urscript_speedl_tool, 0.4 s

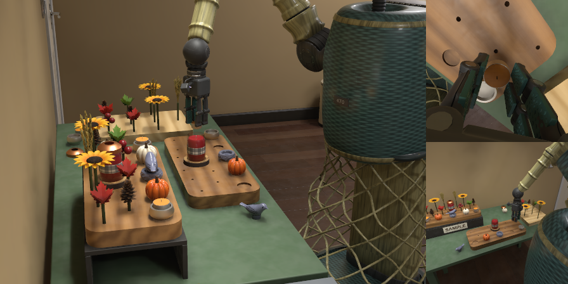R -57 623 1868, -1 100 0, -68 0 73, 35. Camera 746, 0 35 94, 100 0 0

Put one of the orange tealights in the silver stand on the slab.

speedl(in_tool([-0.128, -0.020, 0.023, 0.00, 0.00, 0.00]), a=5)
rq_move(182)
